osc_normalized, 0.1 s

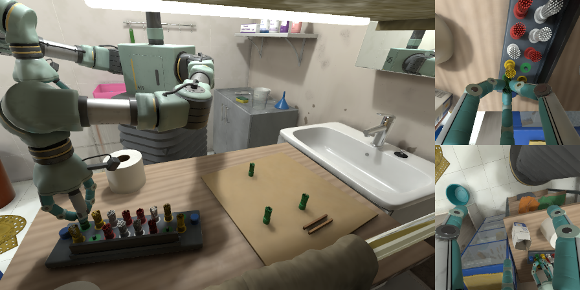R 450 -82 201, 0 0 -100, 0 100 0, 142, tips 0 -82 147, 71 41 147, -71 41 147. L 611 201 62, 0 0 -100, 31 95 0, 9, tips 0 12 145, 11 -6 145, -11 -7 145. Base. Camera 784 590 413, -81 -32 -48, -38 92 3

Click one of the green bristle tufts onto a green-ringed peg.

[-0.003, 0.000, 0.001, 0.000, 0.000, 0.000, -1.00, 0.000, 0.000, 0.000, 0.000, 0.000, 0.000, 0.000, 0.000, 0.000, -0.003, 0.003, 0.003, 0.000, 0.000, 0.000, 0.78, 0.000, 0.000, 0.000, 0.000, 0.000, 0.000, 0.000, 0.000, 0.000, 0.000, 0.000, 0.000]
